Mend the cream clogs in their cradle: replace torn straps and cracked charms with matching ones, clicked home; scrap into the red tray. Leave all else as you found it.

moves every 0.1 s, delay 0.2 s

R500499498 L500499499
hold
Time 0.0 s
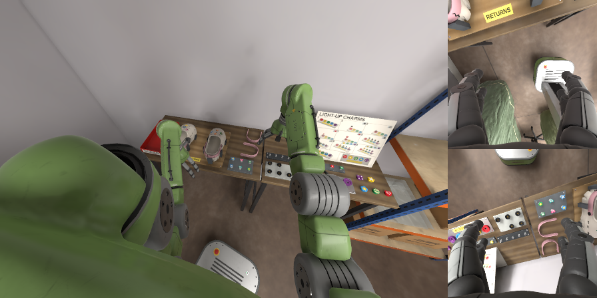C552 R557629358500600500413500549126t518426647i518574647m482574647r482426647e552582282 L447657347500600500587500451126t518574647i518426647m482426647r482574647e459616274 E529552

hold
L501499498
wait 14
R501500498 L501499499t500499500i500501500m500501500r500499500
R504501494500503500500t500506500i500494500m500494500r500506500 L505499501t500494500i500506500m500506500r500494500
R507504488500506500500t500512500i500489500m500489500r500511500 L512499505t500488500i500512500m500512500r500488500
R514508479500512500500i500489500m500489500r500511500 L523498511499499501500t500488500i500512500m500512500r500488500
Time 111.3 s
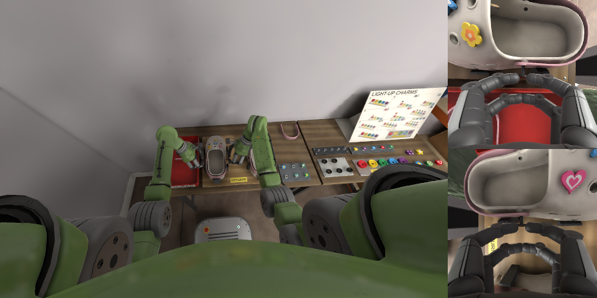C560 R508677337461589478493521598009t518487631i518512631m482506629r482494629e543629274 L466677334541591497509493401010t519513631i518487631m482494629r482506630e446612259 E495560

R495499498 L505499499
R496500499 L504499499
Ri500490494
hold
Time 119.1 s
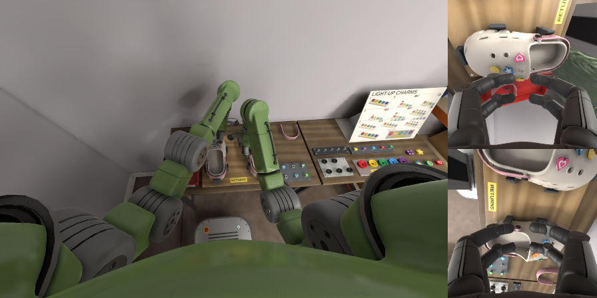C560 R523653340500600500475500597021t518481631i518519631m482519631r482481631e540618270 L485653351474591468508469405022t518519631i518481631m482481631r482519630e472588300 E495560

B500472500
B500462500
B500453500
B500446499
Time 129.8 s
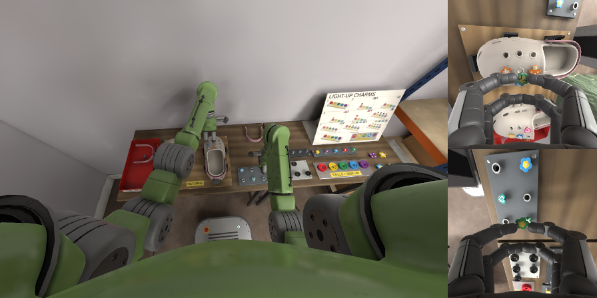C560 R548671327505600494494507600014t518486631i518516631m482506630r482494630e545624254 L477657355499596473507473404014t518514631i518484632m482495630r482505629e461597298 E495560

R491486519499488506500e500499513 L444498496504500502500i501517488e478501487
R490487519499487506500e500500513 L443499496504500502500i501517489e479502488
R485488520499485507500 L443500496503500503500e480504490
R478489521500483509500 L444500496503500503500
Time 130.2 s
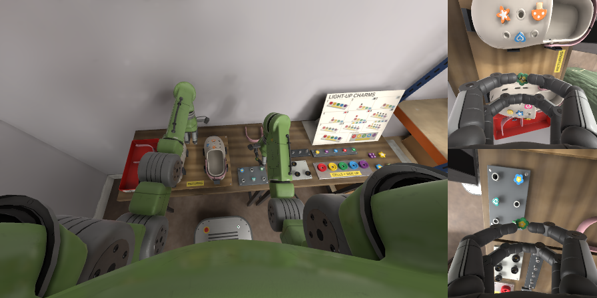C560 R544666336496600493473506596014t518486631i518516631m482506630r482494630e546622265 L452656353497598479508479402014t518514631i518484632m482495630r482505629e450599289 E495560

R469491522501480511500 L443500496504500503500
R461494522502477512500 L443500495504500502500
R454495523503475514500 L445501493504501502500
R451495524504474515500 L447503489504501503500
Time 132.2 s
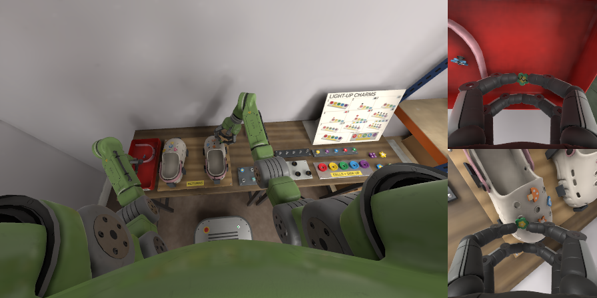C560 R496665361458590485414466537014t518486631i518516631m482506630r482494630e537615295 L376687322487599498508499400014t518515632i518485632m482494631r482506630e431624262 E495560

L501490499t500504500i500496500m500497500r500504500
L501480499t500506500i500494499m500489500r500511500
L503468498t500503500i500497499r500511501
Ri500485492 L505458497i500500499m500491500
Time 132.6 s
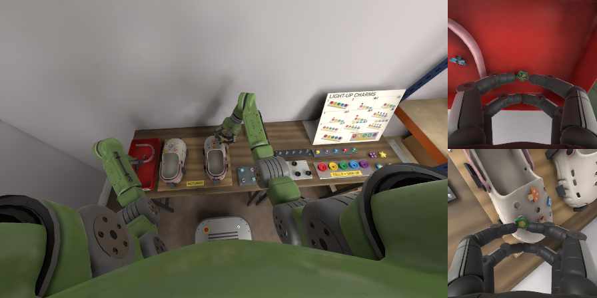C560 R496665361458590485414466537014t518486631i518516631m482506630r482494630e537615295 L376685322487599499508500400020t518517631i518482632m482492630r482509630e431624262 E495560

L507456496
L507459495r500502500
L506470495
L505481496
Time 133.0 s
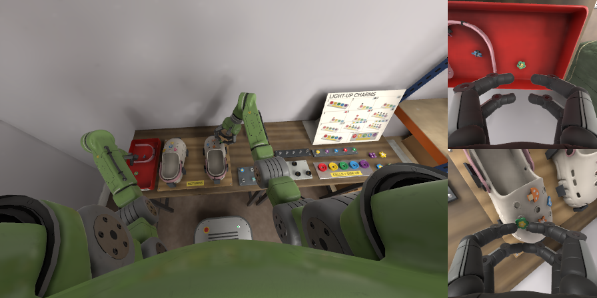C560 R496665361458590485414466537014t518486631i518516631m482506630r482494630e537615295 L378669321486599499508500400024t518520631i518480631m482481630r482518631e432620261 E495560

L503491498
hold
hold
hold
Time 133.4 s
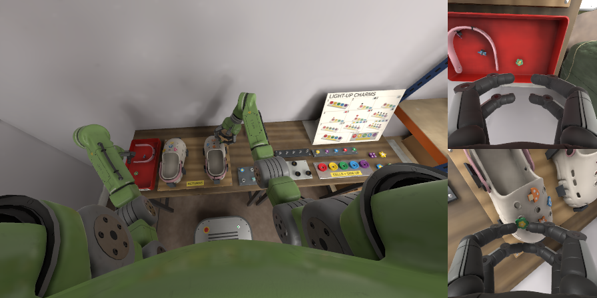C560 R496665361458590485414466537014t518486631i518516631m482506630r482494630e537615295 L379662320486599499508500400023t518520631i518480631m482481630r482519630e433617260 E495560

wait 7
R502499498 L502499498
hold
L502499499
R501500499
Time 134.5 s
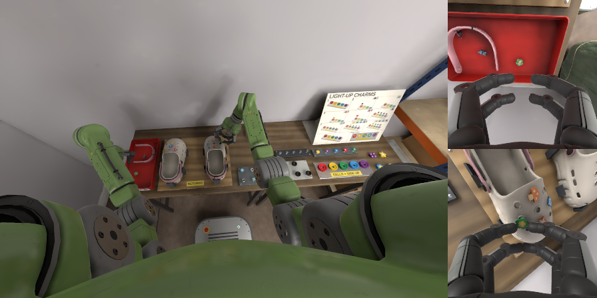C560 R496665361458590485414466537014t518486631i518516631m482506630r482494630e537615295 L379662320487599498508500400023t518520631i518480631m482481630r482519630e433617260 E495560

hold
hold
R499501499500499500500
R498502499
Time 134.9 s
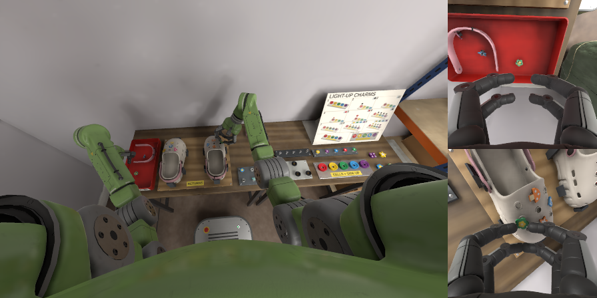C560 R496665361458590485414466537014t518486631i518516631m482506630r482494630e537615295 L379662320487599499508500400023t518520631i518480631m482481630r482519630e433617260 E495560

R497504498500499500500
R497505498501499500500
R497505497
R498505497
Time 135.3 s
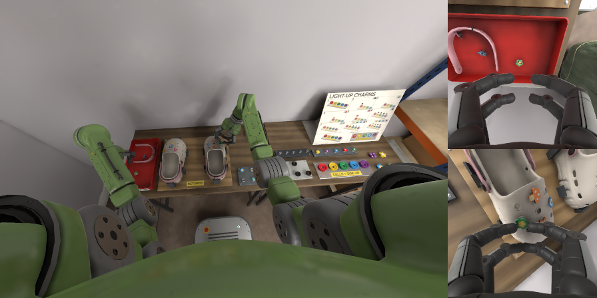C560 R495666361458590485413466536014t518486631i518516631m482506630r482494630e537616295 L379662320487599499508500400023t518520631i518480631m482481630r482519630e433617260 E495560

R498504497
R499504497
hold
hold
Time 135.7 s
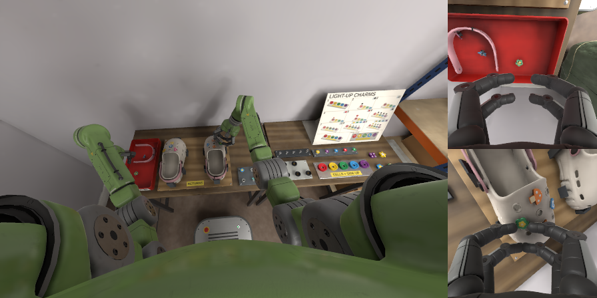C560 R494668361458590485413466535014t518486631i518516631m482506630r482494630e536616295 L379662320487599499508500400023t518520631i518480631m482481630r482519630e433617261 E495560

R498505497t501511493i499482490m500486490r500514490
Rt501517489i499475484m500479484r500521484
R497506496t500518488i499474483m500478482r500522482
R497507496i499474483r500523482
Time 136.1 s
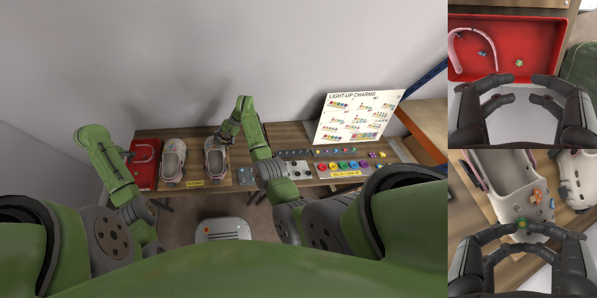C560 R494668361458590485413465535014t518486631i518516631m482506630r482494630e536616295 L379662320487599499508500400023t518520631i518480631m482481630r482519630e433617261 E495560

R496509495i499474483m500477482
R495511495
R494512495
R494513495
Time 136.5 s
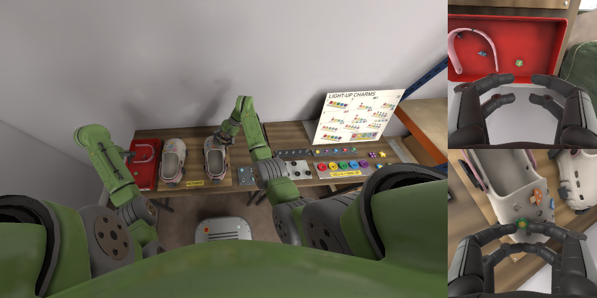C560 R493668361458589485413465535015t518486630i518516630m482506630r482494630e536616295 L379662320486599499508500400023t518520631i518480631m482481630r482519630e432617261 E495560

hold
hold
R494512495
hold
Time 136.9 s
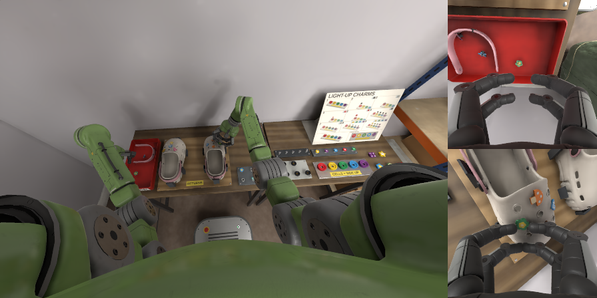C560 R493668361457589485413465535015t518485629i518517629m482506630r482494630e535616296 L379662321486599499508500400023t518520631i518480631m482481630r482519630e432617261 E495560

Rt501514493i500479489m500482487r500518487
R495511495t500505498i500492497m500493496r500507496
R496509496t500499500i500500501m500500501r500500501
R497506496i500501501m500501500r500499500
R499501498500500500500t500498501i500502501m500502500r500498500
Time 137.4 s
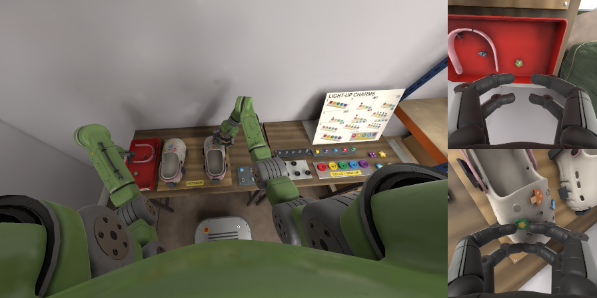C560 R493669361458589485413465535016t518485627i518517628m482506630r482494630e535617295 L379662321486599499508500400023t518520631i518480631m482481630r482519630e432617261 E495560

R502496499t500497501i500503501m500502499r500498499
R503495500t500493502i500507502m500507500r500493500
R504494500t500489503i500508501m500515500r500485500
R504492500501499499500t500493502i500506501
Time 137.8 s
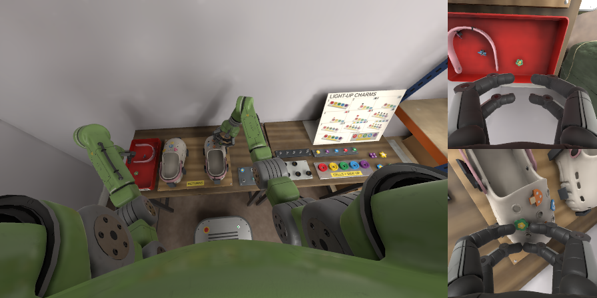C560 R494668360458589484413465535020t518482628i518518629m482508630r482492630e537616294 L379662320487599498508500400023t518520631i518480631m482481630r482519630e433617260 E495560

R506487499501497497500t500499501i500502501
R507480497502495496500i500499500
R504473487503493494500i500498500
R498473474504491491500
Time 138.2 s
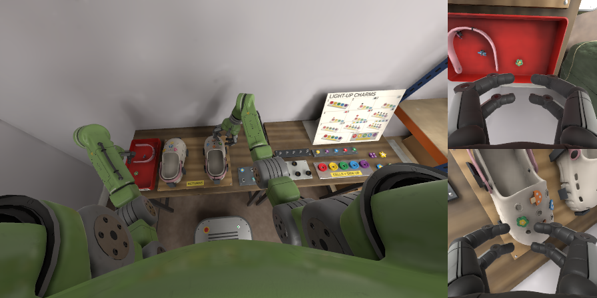C560 R496663360461591484411467531032t518476630i518524630m482522630r482478630e536614295 L379662320487599498508500400023t518520631i518480631m482481630r482519630e433617260 E495560

R487480462504489490500e490490476 Le500501501
R477490454503488490500
R472500451502488489500
R471507452502488489500
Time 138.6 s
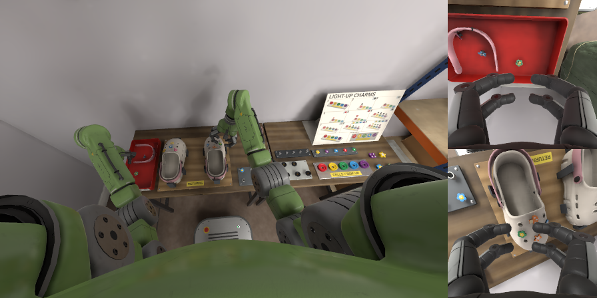C560 R492656347476596485404478516030t518477630i518523630m482523630r482477630e533612285 L379663320487599499508500400023t518520631i518480631m482481630r482519630e433618261 E495560

R472516458502488490500
R475525464501488490500
R481531474500489491500
R488532484500492494500
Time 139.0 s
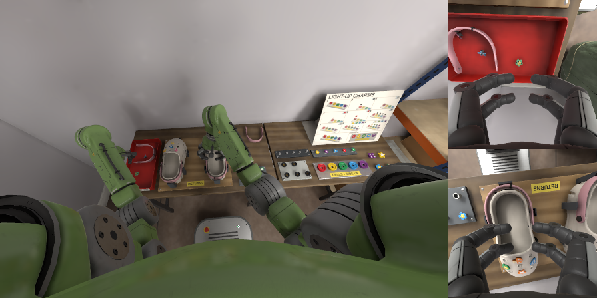C560 R480663329494599486400493498030t518477630i518523630m482523630r482477630e528615276 L379663320487599498508500400023t518520631i518480631m482481630r482519630e433618261 E495560

R495527493500495497500
R499520497500498499500t501503500i500498500m500498500r500502500
R501511499t501505500i500496500m500495500r500505500
R502506499i500496500
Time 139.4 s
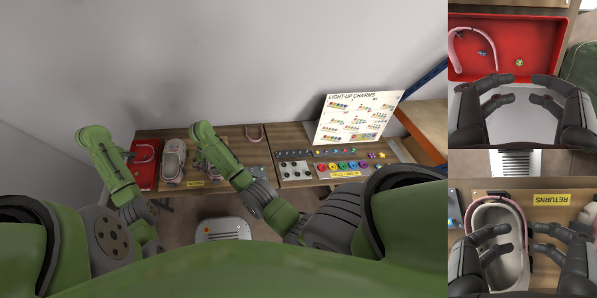C560 R477674325502599485400500490029t518477630i518523630m482522630r482477630e525618275 L380663320487599498508500400023t518520631i518480631m482481630r482519630e433618261 E495560

Rt500503500i500496500m500495500r500505500
R501501499t500503500i500496500m500495500r500505500
Ri500496500r500505500
Rt500503500i500496500m500496500r500505500
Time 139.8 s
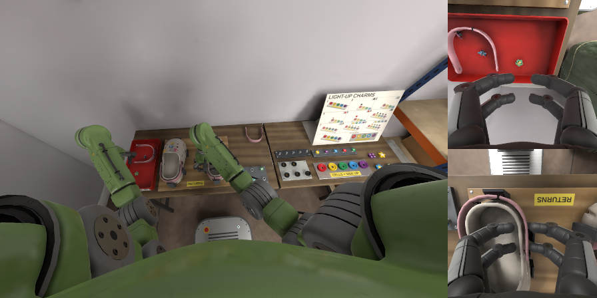C560 R477676325501599486400500490021t519482630i518519630m482517630r482483630e525619275 L379663320487599499508500400023t518520631i518480631m482481630r482519630e433618261 E495560

Rt500503500i500496500m500501500r500505500
Rt500499500i500496500r500505500
Ri500498500r500499500
Rt500505497i500491495m500489495r500509495
